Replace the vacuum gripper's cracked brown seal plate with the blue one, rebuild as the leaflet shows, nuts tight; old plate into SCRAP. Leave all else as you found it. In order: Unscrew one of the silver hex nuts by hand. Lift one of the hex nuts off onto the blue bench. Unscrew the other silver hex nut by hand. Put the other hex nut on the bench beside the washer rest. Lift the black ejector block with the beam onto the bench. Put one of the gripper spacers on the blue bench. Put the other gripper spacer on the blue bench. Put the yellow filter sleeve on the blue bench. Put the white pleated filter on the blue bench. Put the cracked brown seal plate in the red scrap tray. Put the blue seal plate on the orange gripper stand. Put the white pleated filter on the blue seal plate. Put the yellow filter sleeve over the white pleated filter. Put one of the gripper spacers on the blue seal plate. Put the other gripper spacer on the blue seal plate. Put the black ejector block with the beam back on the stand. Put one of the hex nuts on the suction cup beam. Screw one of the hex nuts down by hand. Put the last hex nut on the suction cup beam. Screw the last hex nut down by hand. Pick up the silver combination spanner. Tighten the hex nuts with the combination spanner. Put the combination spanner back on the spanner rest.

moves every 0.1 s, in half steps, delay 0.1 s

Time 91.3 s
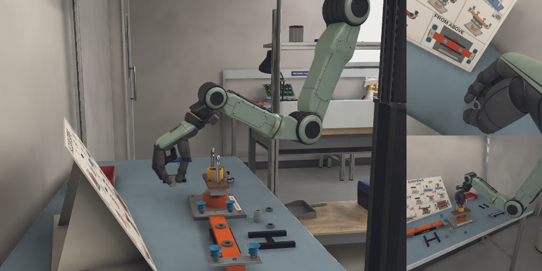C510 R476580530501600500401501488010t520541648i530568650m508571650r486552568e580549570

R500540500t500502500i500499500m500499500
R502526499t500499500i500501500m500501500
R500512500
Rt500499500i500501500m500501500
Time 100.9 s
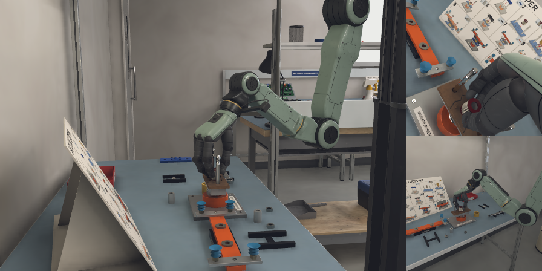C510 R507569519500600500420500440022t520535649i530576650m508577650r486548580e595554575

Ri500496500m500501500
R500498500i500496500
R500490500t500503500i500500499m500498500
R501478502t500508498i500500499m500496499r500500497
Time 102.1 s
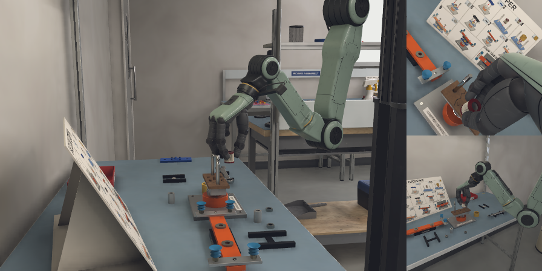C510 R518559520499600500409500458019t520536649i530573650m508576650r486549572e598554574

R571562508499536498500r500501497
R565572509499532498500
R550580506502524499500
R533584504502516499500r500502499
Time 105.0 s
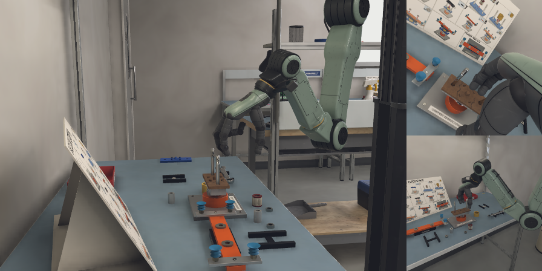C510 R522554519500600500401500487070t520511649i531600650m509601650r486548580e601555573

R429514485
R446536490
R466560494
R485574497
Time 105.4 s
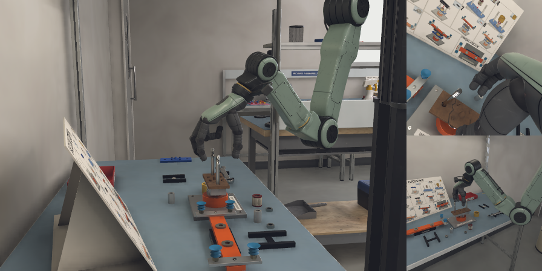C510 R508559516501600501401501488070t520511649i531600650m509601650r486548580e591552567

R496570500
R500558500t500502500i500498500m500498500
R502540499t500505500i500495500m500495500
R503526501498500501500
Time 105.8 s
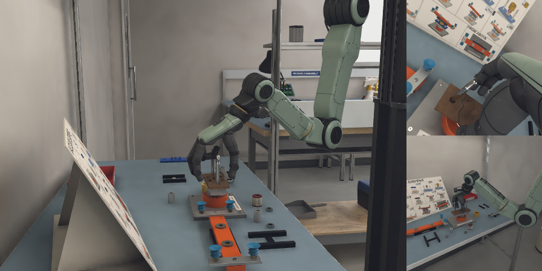C510 R507573516501600501401501488068t520512649i531599650m509600650r486548580e596553571

R502512499t500504500i500495500m500495500
Rt500504500i500495500m500495500
Rt500504500i500495500m500495500
Rt500504500i500495500m500495500
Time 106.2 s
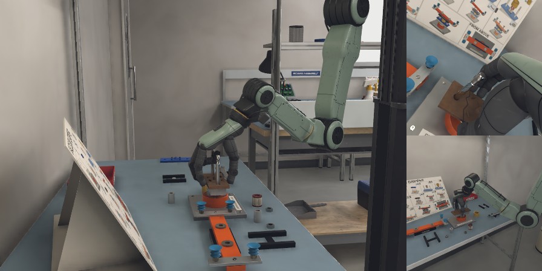C510 R507575516500600500401500488056t520518649i531593650m509593650r486548580e598554572

Rt500504500i500499500m500495500
R501500502t500502500i500498500m500499500
Rt500507499i499496499m499497499r500501498
Rt500512498i499493499m499495498r500500496
R500498500t500512498m500494498
R500490500t501513498i500492499m500492498r500500497
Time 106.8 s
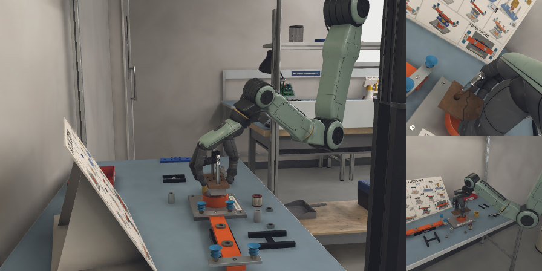C510 R507575516500600500401500488052t520520649i531591650m508591650r486549578e598554572

R500478500r500500497
R500464500r500500497
R500452500i499492499r500501497
R500446500r500501497
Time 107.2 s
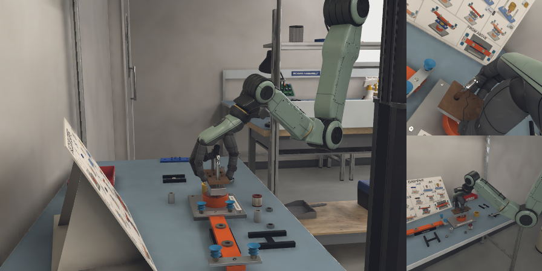C510 R507571516500600500401500488051t520520649i531591650m508591650r486548573e596554571

R500444500
R500446500r500501497
R500446500
R500446500
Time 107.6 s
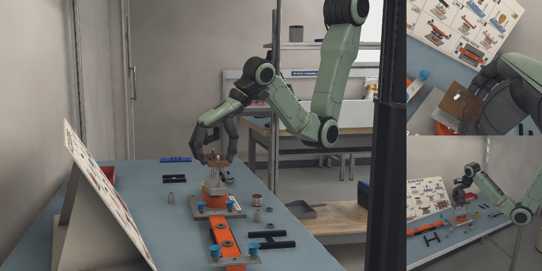C510 R507559516500600500401500488051t520520649i531590650m508590650r486550570e591552567

R498448501r500501498
R486452508
R473460518500502500500
R452478530500504500500
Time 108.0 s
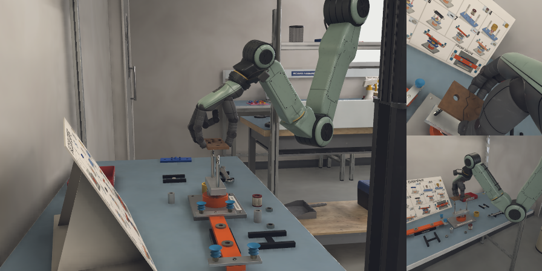C510 R506547516500600500401500488051t520520649i531590650m508590650r486551567e585549563

R435494540502506499500
R422504549502508499500
R414508554500508500500
R410510556498508501500
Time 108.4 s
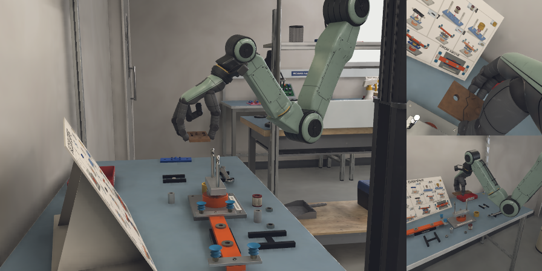C510 R492545525501600500400501492051t520520649i531590650m508590650r486551567e576546563

R410510556499508503500
R412508555499508503500
R412508555501508502500
R410510556502508503500
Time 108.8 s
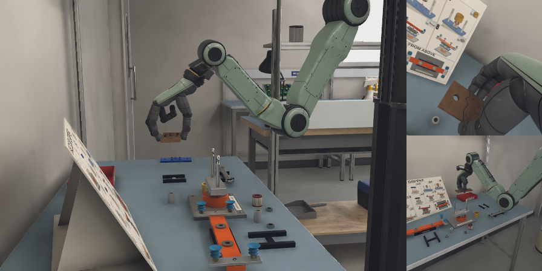C510 R473547537501600499400501498051t520520649i531590650m508590650r486551567e566542567

R411510554499508503500
R412510555499508503500
R412508555500508504500
R411508554500508504500
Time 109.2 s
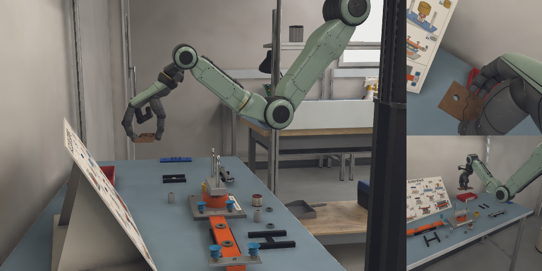C510 R453550549501600500400501504051t520520649i531590650m508590650r486551567e555535571

R411508554501508502500
R412510555501508502500
R414510554500506504500
R418508550500506504500
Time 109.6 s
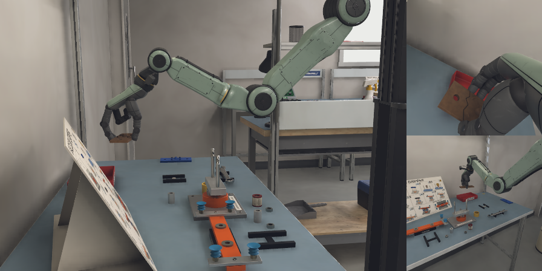C510 R433552561502600500400502509051t520520649i531590650m508590650r486551567e542525575

R423506547499508503500
R432506542499506503500
R440506537500506504500
R451504528
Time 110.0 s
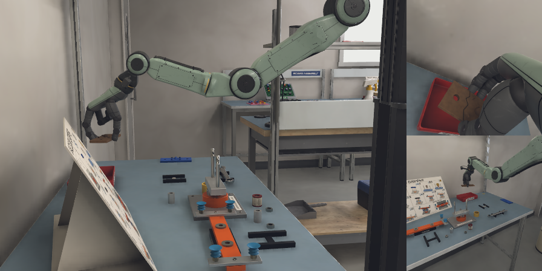C510 R416554571502600499401502514051t520520649i531590650m508590650r486551567e530511579

R467502519
R482500508501502502500
R492500502
hold
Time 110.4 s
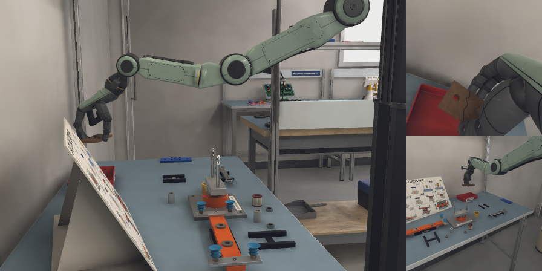C510 R408555576501600500401501516051t520520649i531590650m508590650r486551567e524501581

hold
R500500500501500502500
hold
hold
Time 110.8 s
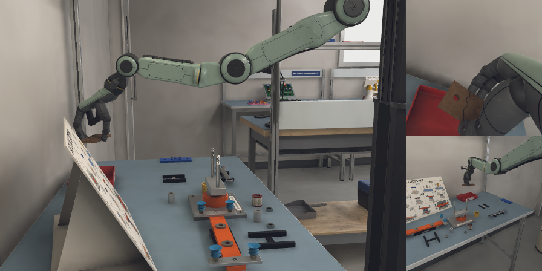C510 R408555576500600500401500517051t520520649i531590650m508590650r486551567e524501581

hold
hold
R501498497
hold
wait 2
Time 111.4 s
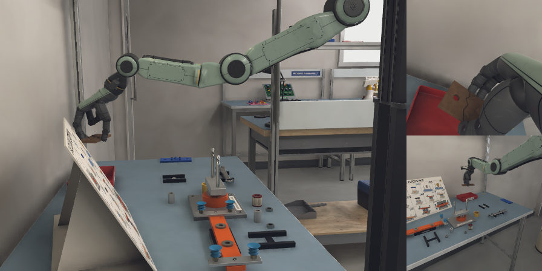C510 R408555576500600500401500517051t520520649i531590650m508590650r486551567e524501580

R500502500
R500514500e500514500
R500528500e500530500
R502542499e500542500
R500550500e500542500
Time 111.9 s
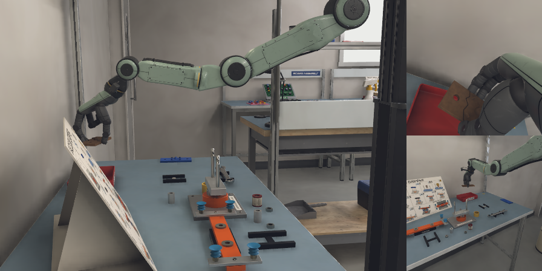C510 R408558576500600500401500517051t520520649i531590650m508590650r486551567e524504580

R500550500e500540500
R500540500e500540500
R500536500e500540500
R500538500e500540500
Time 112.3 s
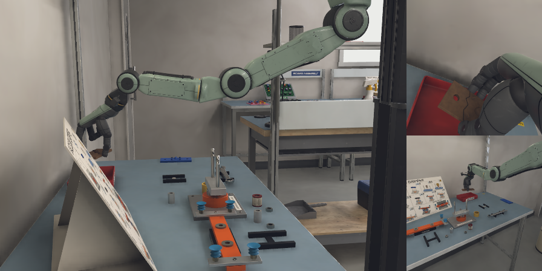C510 R408569576500600500401500517051t520520649i531590650m508590650r486551567e525513580

R500540500e500540500
R500538500e500542500
R500528500e500542500
R500512500t500513498m500494499r500501500e500526500
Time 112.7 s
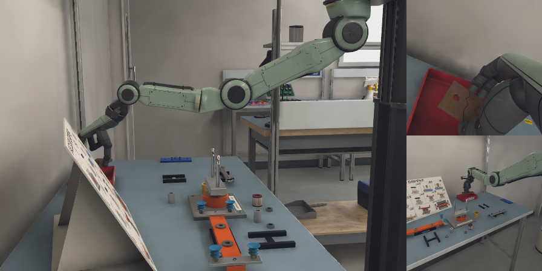C510 R408577576500600500401500517051t520520649i531590650m508590650r486551567e524522580

hold
hold
R503502501
hold
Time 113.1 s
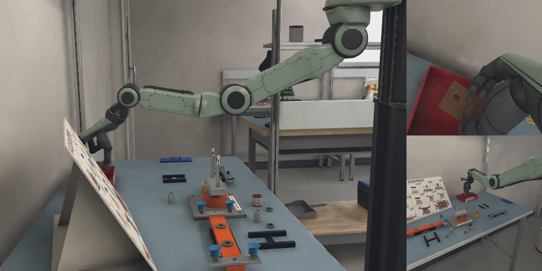C510 R408579576500600500401500517051t519520649i531590650m508591650r486552567e524526580

R500500500
R500492500
R500482500
R498472501500490500500
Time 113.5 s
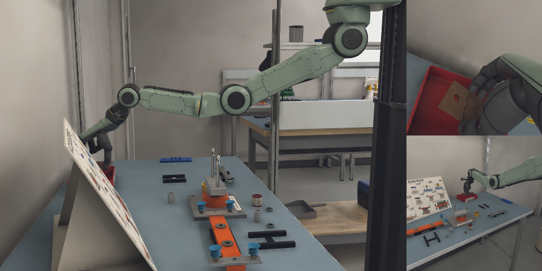C510 R408578576500600500401500517051t519520649i531590650m508591650r486552567e524526580

R495466503500476500500
R491464508500470500500
R489466509500468500500
R492470507500470500500
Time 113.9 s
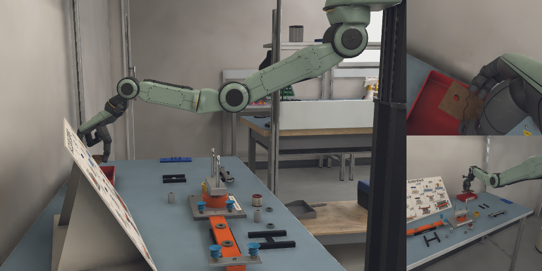C510 R407572576500600500400500502051t519520649i531590650m508591650r486552567e523523583

R494478506500476500500
R495486503500486500500
hold
hold
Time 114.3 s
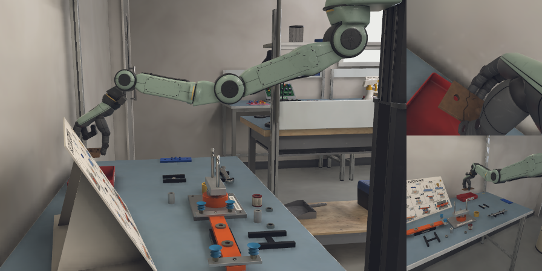C510 R405567577500600501401500484051t519520649i531590650m508591650r486552567e520517586

hold
hold
R502502499
R502514499e503518501
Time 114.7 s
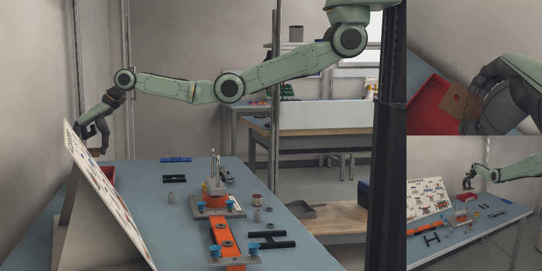C510 R405567577500600501401500484051t519520649i531590650m508591650r486552567e520517586

R500530500e501534502
R500544500e501544502
R498544501e501544502
R500540500e500544500
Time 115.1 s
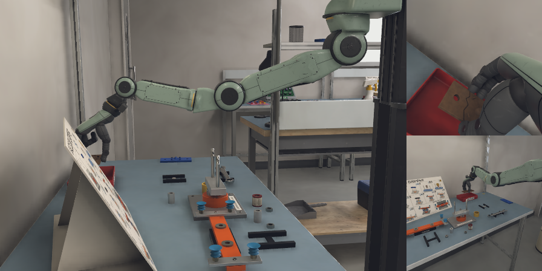C510 R405575577500600501401500484051t519520649i531590650m508591650r486552567e520523586

R500526500t502513498e502530499
R500510500
hold
hold
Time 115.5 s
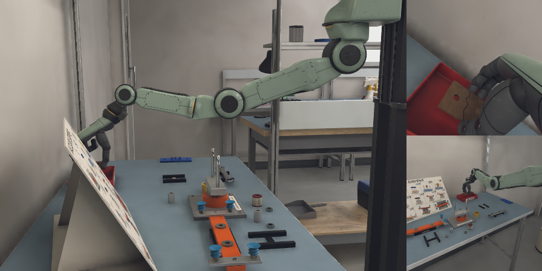C510 R405579577500600501401500484051t520520649i531590650m508590650r486552567e520529586

hold
R500502500500498500500
R501506502
R501514502502496499500
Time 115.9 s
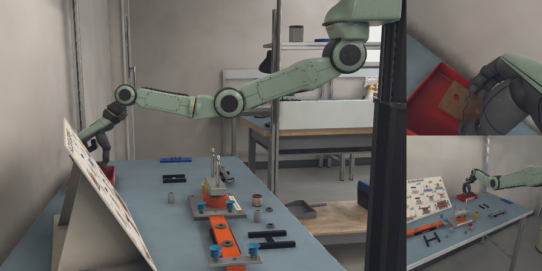C510 R405580577500600501401500483051t520520648i531590650m508590650r486552567e520529586

R501528502
R499538503
R500542500
R500536500t501510499i499494499m500495499
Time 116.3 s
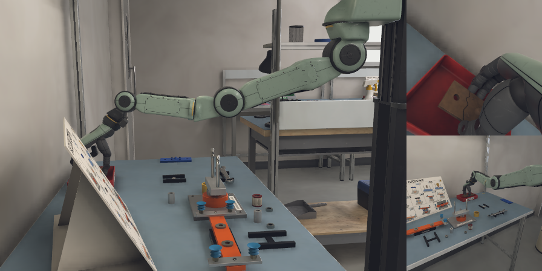C510 R405586578500600501402501482051t520520648i531590650m508590650r486552567e520528587

R500524500t500503500i500498500m500498500
R500514500t500499500i500501500m500501500
R500506500
Ri500501500m500501500
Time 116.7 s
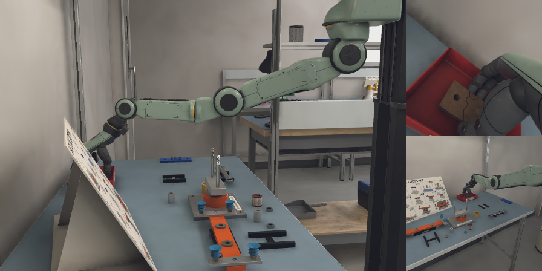C510 R405591578500600501402501482054t520518649i531591650m509591650r486552567e520528587

Rt500499500i500501500m500501500
Rt500497500i500504500m500503500
Rt500495500i500507500m500507500r500498503
Rt500497500i500507500m500505500r500497507
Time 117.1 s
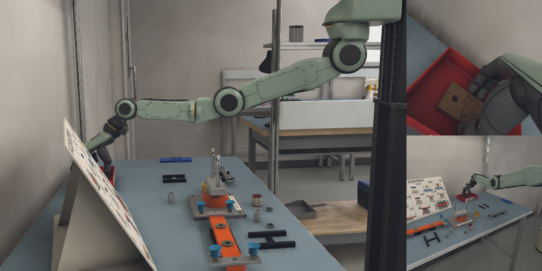C510 R405591578500600501402500482058t520516649i531594650m509593650r486552567e520528587

Rt500499500i500504500r500497508
Rt500501500i499500500r500498508
Ri500499500m499502500
R500490500m499502499r500500504
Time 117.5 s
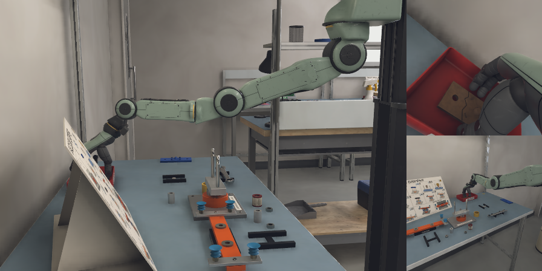C510 R405591578500600501402500482064t520515649i530598650m509597650r486548577e520528587

R500476500i500499500
R500458500i500499500
R500448500m500499500
R500454500
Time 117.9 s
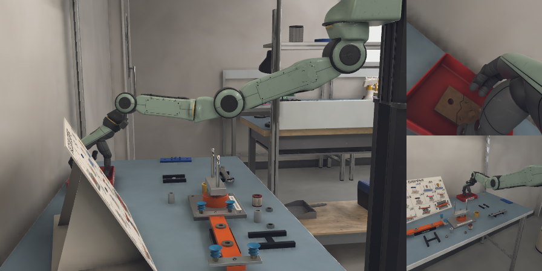C510 R405585578500600501402500482064t520515649i531597650m508598649r486548580e520529587

R502468499
hold
R500496500
hold
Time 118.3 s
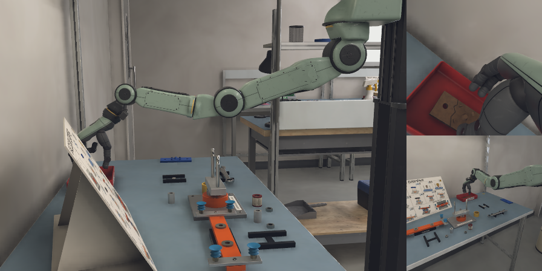C510 R405579578500600501402500482063t520515649i531597650m508597649r486548580e520528587

hold
hold
Rt500497501i499504501m500494499
Rt500489501i496513501m499479488
Rt500479500i494522500m499463467
